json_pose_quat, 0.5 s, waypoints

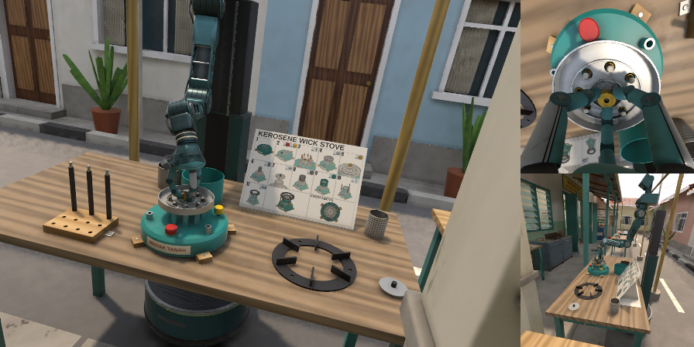R 473 162 136, -1 0 -100, -65 -76 1, 21, tips 0 -19 151, 16 9 152, -16 9 152. Base. Camera 1309 621 595, -89 -26 -36, -32 94 12
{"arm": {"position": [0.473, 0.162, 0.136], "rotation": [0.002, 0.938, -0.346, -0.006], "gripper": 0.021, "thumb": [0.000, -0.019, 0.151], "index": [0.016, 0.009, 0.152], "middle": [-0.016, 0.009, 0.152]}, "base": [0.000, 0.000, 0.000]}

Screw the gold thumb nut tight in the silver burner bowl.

{"arm": {"position": [0.472, 0.163, 0.138], "rotation": [0.000, 0.869, -0.494, 0.000], "gripper": 0.030, "thumb": [0.000, -0.024, 0.151], "index": [0.021, 0.012, 0.152], "middle": [-0.021, 0.012, 0.152]}}
